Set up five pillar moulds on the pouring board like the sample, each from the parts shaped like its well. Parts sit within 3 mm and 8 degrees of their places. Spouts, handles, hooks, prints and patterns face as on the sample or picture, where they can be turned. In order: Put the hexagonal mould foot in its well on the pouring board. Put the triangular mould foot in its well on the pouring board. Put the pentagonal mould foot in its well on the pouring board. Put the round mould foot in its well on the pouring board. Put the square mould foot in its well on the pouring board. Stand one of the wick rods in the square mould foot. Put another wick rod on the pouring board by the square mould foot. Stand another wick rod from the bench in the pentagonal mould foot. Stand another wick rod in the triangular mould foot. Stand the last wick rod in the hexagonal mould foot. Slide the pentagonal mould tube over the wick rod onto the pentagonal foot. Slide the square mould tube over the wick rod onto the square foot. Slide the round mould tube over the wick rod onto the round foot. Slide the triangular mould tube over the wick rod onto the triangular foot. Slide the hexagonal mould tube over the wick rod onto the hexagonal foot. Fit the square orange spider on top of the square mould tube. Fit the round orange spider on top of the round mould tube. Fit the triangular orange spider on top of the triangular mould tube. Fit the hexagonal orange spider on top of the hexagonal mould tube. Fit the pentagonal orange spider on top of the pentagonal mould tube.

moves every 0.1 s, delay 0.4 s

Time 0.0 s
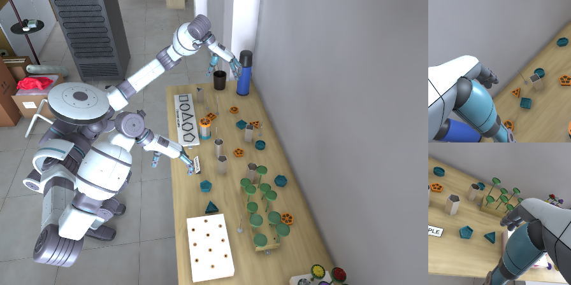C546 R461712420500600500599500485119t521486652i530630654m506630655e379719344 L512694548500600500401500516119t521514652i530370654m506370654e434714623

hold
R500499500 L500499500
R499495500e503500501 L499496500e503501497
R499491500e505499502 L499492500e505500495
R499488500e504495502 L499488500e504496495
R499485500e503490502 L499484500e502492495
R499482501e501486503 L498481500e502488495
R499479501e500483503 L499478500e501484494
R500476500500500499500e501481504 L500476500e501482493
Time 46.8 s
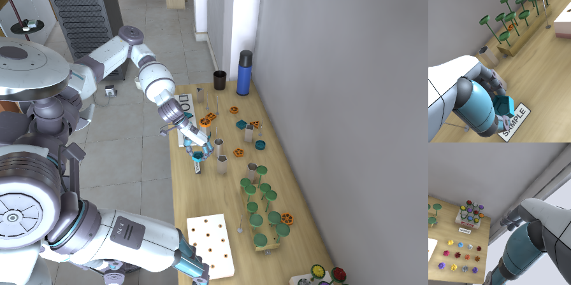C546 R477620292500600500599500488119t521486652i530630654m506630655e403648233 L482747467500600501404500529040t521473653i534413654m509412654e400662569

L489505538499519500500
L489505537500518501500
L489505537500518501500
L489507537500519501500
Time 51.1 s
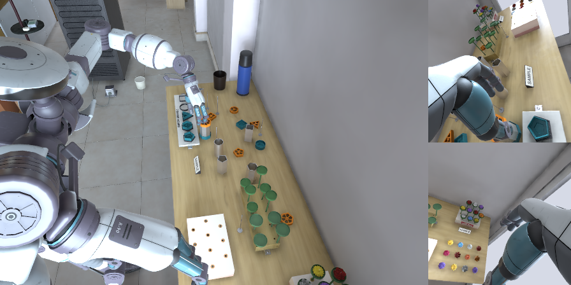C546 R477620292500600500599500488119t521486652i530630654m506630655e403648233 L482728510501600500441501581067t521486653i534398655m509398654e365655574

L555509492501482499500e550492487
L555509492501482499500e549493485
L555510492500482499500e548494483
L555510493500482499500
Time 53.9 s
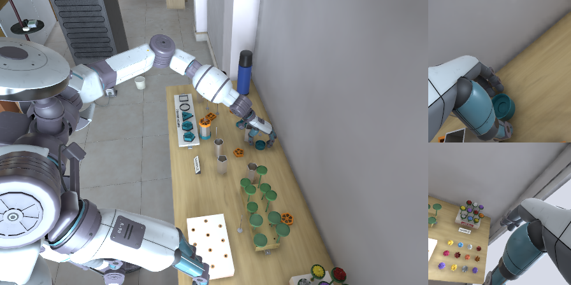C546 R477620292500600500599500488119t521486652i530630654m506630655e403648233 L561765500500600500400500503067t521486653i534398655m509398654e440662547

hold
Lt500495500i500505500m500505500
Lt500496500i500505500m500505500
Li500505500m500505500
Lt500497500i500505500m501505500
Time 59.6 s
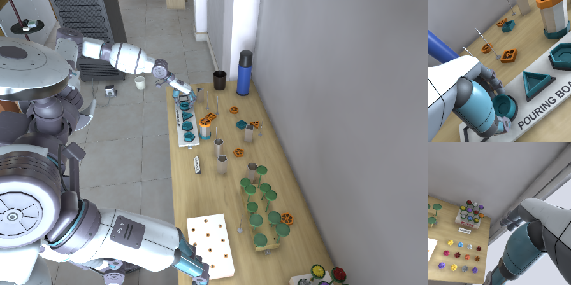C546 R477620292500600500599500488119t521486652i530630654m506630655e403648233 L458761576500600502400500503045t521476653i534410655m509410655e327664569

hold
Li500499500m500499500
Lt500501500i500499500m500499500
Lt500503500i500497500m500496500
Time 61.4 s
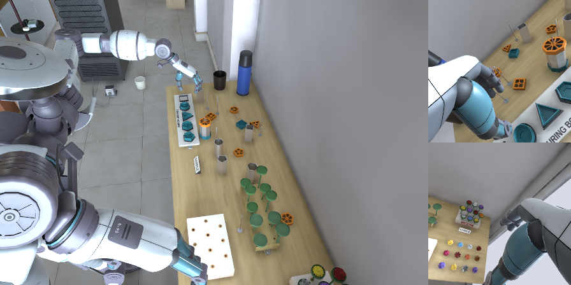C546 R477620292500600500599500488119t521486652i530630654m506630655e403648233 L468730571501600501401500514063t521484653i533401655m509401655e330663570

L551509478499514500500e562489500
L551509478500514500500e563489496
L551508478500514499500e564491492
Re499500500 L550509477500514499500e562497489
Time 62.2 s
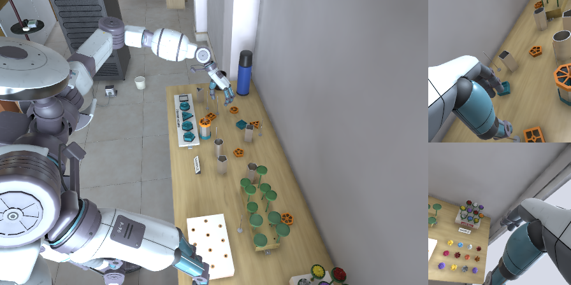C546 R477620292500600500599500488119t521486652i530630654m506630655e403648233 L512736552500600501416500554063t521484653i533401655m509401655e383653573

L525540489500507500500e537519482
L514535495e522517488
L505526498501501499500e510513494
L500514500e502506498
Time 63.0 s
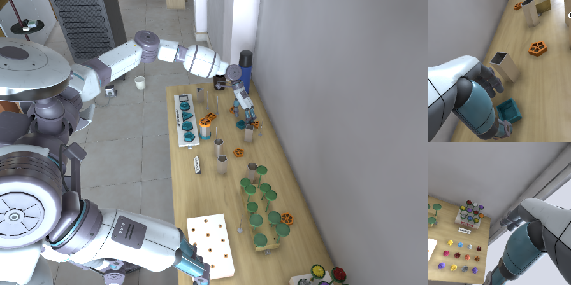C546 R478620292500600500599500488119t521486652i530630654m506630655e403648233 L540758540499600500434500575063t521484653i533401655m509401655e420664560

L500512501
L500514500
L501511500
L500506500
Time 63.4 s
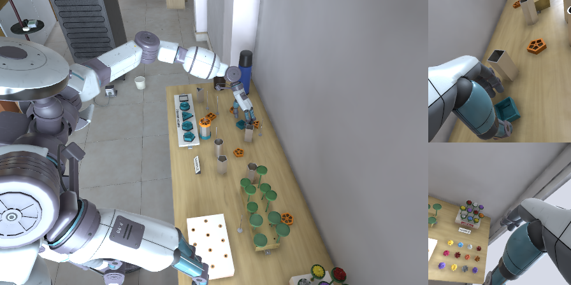C546 R477620292500600500599500488119t521486652i530630654m506630655e403648233 L539759540500600500434500575063t521484653i533401655m509401655e420664560

hold
hold
hold
L501501499t500498500i500502500m500502500
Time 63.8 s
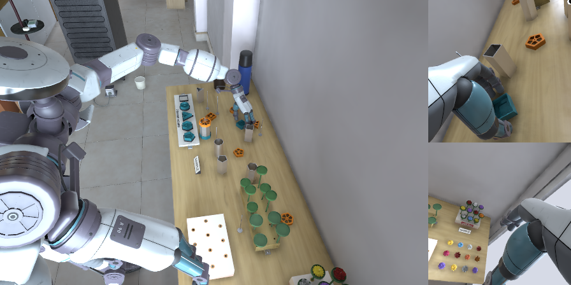C546 R477620292500600500599500488119t521486652i530630654m506630655e403648233 L539764540500600500434500575063t521484653i533401655m509401655e421667559

L501502499t500495500i500505500m500505500
Lm500505500
Lt500495500i500505500m500505500
Lt500496500i500505500m500505500
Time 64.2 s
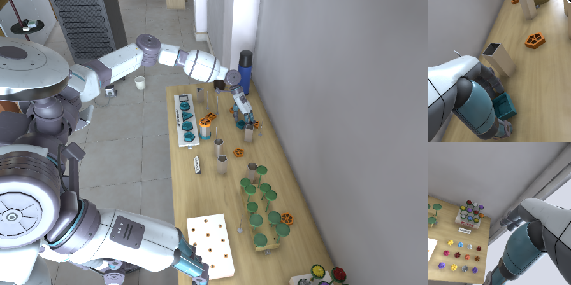C546 R477620292500600500599500488119t521486652i530630654m506630655e403648233 L539764540500600500434500575062t521484653i533401655m509401655e421667559

Lt500496500i500505500m500505500
Lt500496500i500506500m500506500
L500499500t500496500i500506500m500506500
L500491500t500500499i500506500m500506500
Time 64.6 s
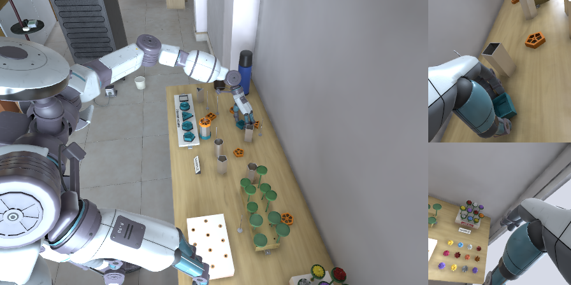C546 R477620292500600500599500488119t521486652i530630654m506630655e403648233 L540765540500600500434500575051t521478653i533407655m509407655e421667559

L500481500t500496499i500501499m500501499
L501467500t501490498i500502499m500502498e495482504
L500458500t501483498i500504499m500504498e493478505
L499450501i499506499m500506498e490476506
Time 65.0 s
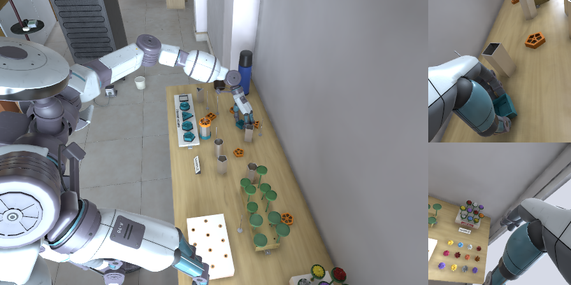C546 R477620292500600500599500488119t521486652i530630654m506630655e403648233 L539764540500600500434500575042t521476654i533413655m509413655e421667559

L495449502500499500500t501486498i499508499m500507498e486477508
L488451508499495500500m500508498e478477511
L477457516499492501500
L466468524500489501500
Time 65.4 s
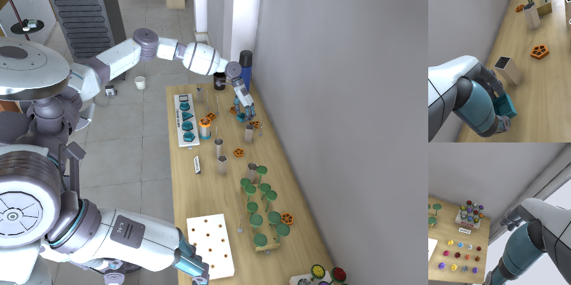C546 R477620292500600500599500488119t521486652i530630654m506630655e403648233 L540750540500600501434500575041t521473653i534412655m509412654e419661561

L459482528500487500500
L456491530499485500500
L455496530499485500500
L455500531500485500500
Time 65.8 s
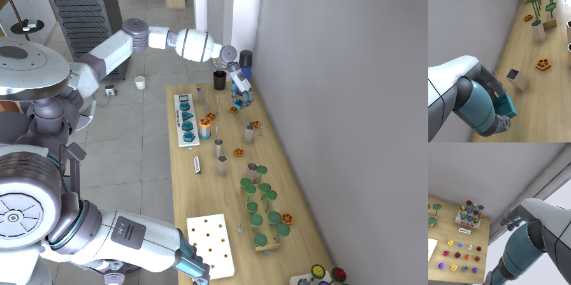C546 R478620291500600500599500488119t521486652i530630654m506630655e403648233 L533730544500600500428500569040t521474653i533413655m509413654e409651565

L455501531500485500500
L455500530499485501500
L455500530499486501500
L455501531500486500500
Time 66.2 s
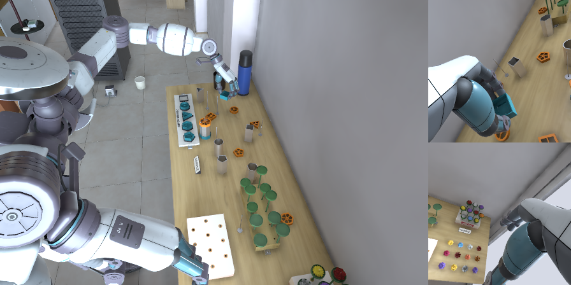C546 R477620292500600500599500488119t521486652i530630654m506630655e403648233 L514726557500600500414500552040t521474653i534413655m509413654e386651572

L455501531500485500500
L455500530500485501500e450514494
L455500530500485501500e452516491
L456502531500485500500e453517490
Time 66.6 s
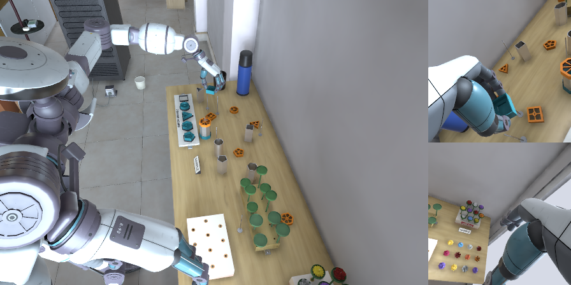C546 R477620292500600500599500488119t521486652i530630654m506630655e403648233 L495727570500600500405500532040t521474653i534413655m509413654e362655574

L457503530500485500500
L456514529500486501500
L460521527500487501500
L470532522500489500500
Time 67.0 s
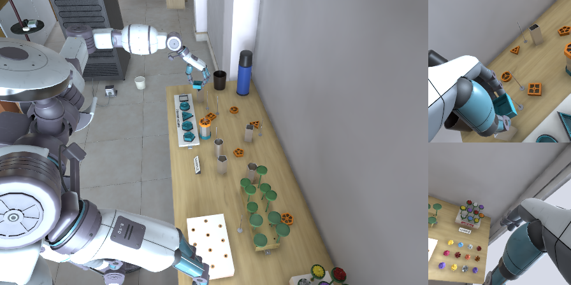C546 R477620292500600500599500488119t521486652i530630654m506630655e403648233 L476727583500600500400500510040t521474653i534413655m509413654e341661572

L480542515501493500500e487504494
L489548508501497501500e497504498
L497547503
L501538500500499500500
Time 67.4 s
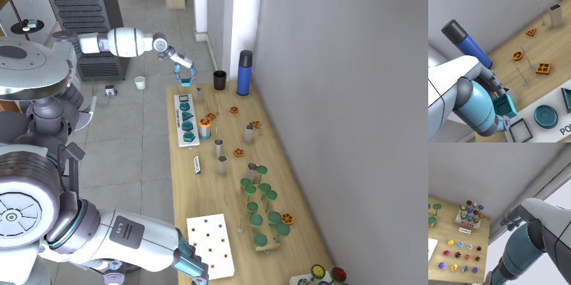C546 R477620292500600500599500488119t521486652i530630654m506630655e403648233 L458733595500600499401500489040t521474653i533413655m509413654e324666567

L500528499
L499514499
hold
hold
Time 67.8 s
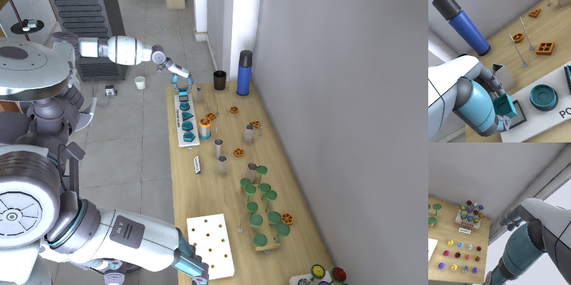C546 R477620292500600500599500488119t521486652i530630654m506630655e403648233 L454753598499600500401499485040t521474653i534413655m509413654e323667567

L500500500
hold
L501502500500501499500
L501502500
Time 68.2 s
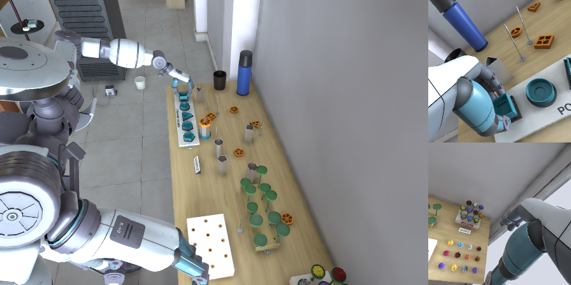C546 R477620292500600500599500488119t521486652i530630654m506630655e403648233 L454758598500600500401500484040t521474653i534413655m509413654e325666568

L500503500
L500504500
L500505500
L500505500
L500505501
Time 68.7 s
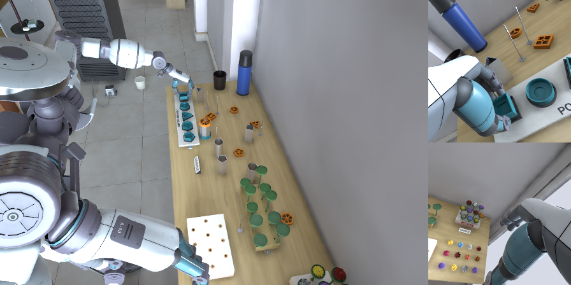C546 R477620292500600500599500488119t521486652i530630654m506630655e403648233 L455758598501600500401501485040t521474653i534413655m509413654e325666568

L500505500
L500503500
hold
hold
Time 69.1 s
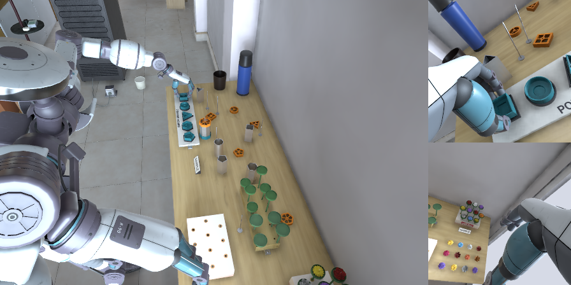C546 R477620292500600500599500488119t521486652i530630654m506630655e403648233 L455760598501600500401501485040t521474653i534413655m509413654e326665568

hold
Lt501493499i500504499m500503499
L500501500t500501500i500501500m500501500
Li500499500m500499500
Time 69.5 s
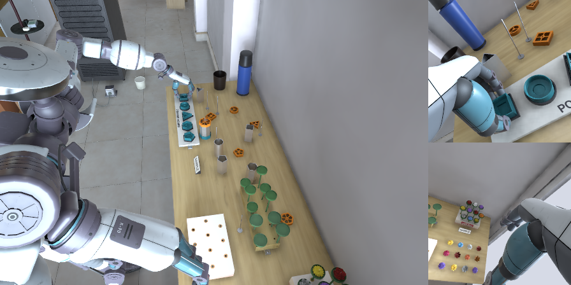C546 R477620292500600500599500488119t521486652i530630654m506630655e403648233 L455762598501600500401501485040t521474653i534413655m509413654e326665568

hold
Lt500500499i500498500m500499500
Lt500501500m500499500
Lt500505500i500495500m500494500
L500499500t500508501i500491500m500491500
L500492500t500508500i500490500m500490500e496504498
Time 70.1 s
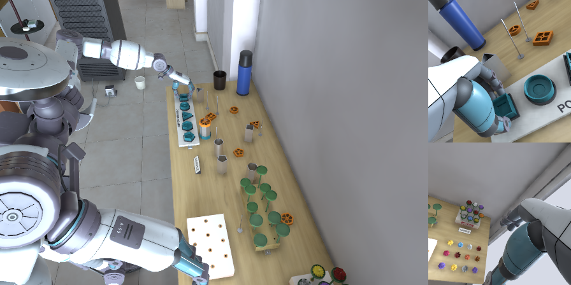C546 R477620292500600500599500488119t521486652i530630654m506630655e403648233 L455762598501600500401501485044t521476653i534411655m509411655e326665568

L500483500t500504500
L501472499
L503466498
L508462495500499500500e495502498
L512464493500498499500
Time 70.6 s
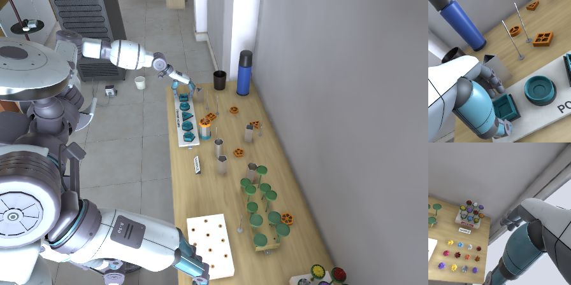C546 R477620292500600500599500488119t521486652i530630654m506630655e403648233 L455760598501600500401501485062t521484653i534402655m509402655e326666568

L514471493500498499500
L512479493500498499500
L507488496
hold
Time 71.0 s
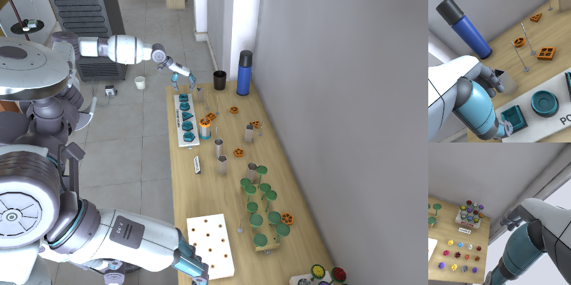C546 R477620292500600500599500488119t521486652i530630654m506630655e403648233 L457745596501600500401501484064t521484653i534400655m509400655e323666567

hold
hold
L501500500t500501500i499499500m500501499
Lt500507501i497491501m499514494
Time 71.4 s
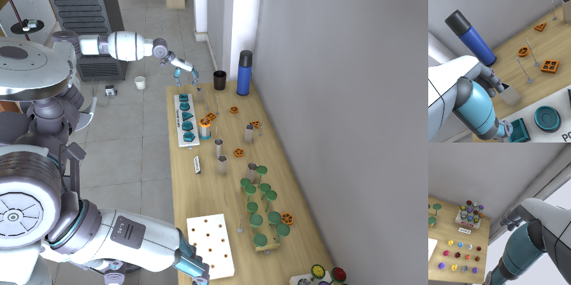C546 R477620292500600500599500488119t521486652i530630654m506630655e403648233 L461737594502600500402502482064t521484653i534400655m509400655e324666567

Lt500517501i494482501m498535475
Lt501521500i491476498m499542452
Lt501521498i493480497m500529449
Lt500514497i494489497m501511470
Lm501502490
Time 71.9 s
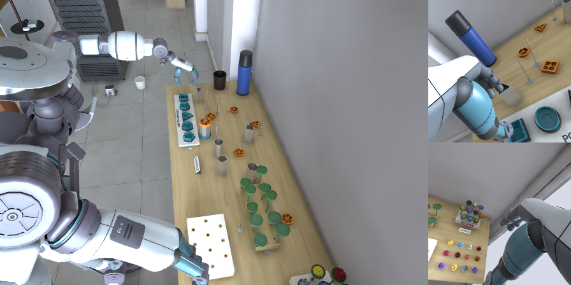C546 R477620292500600500599500488119t521486652i530630654m506630655e403648233 L461737594503600500402502482066t521488654i532394656m509409651e324666567

Lt500503499m500500494
hold
hold
hold
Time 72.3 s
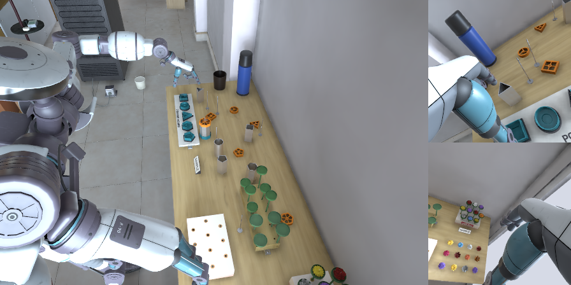C546 R477620292500600500599500488119t521486652i530630654m506630655e403648233 L461737594503600500402503482083t522512652i523371653m508446598e324666567

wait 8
L500499500t500497501i500503501
L504492498t500491502i500510502
L509485495500499500500t500488501i500513501
L515483491500498499500t500487501i500513501
L519487489500497498500t500489500i500510500
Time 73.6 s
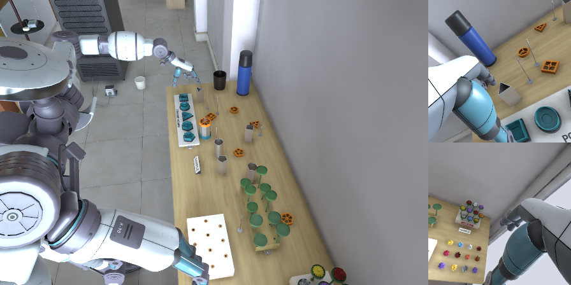C546 R477620292500600500599500488119t521486652i530630654m506630655e403648233 L461737594503600500402503482085t521514652i522371653m508446593e324666567

L522490488501497498500t500490500i500510500
L523492487501497499500t500489500i500511500e516500504
L523494487501497498500t500489500i500511500e517499505
L524495487501497498500t500490500i500511500
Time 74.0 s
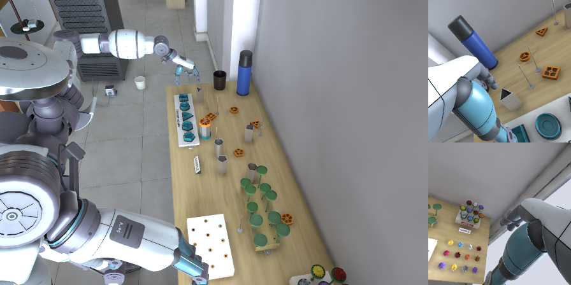C546 R477620292500600500599500488119t521486652i530630654m506630655e403648233 L464733592503600500402503480066t522502653i522385655m508446593e326665568

L523498487500497498500t500490500i500511500
L524497486500497498500t500491500i500511500
L523500486501497498500t500491500i501511500
L522503487501497498500t500491500i501511500
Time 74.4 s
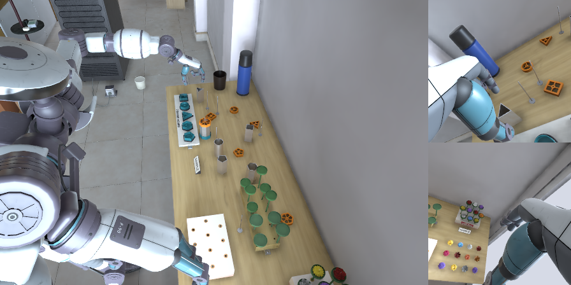C546 R477620292500600500599500488119t521486652i530630654m506630655e403648233 L474729587506600501403506476046t522489653i522398655m508446593e332664570

L518510490t500490500i501506500
L513513493500498499500t500490500i500505500
L507510496t500498499i500504499
Lt500500499i500502500
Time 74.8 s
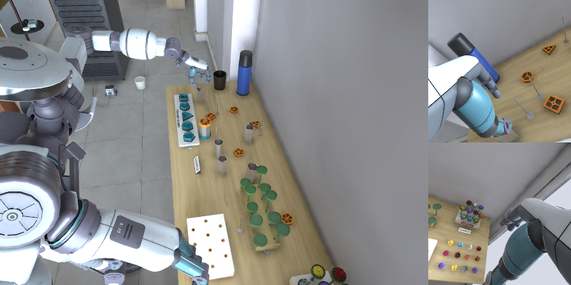C546 R477620292500600500599500488119t521486652i530630654m506630655e403648233 L484728581508600502404508472028t522477653i522411655m508446593e340661572

Lt500498500
Lt500497500i500502500
Lt500492499i501508498m500500497
L501502500t500499500i500499500m501500500
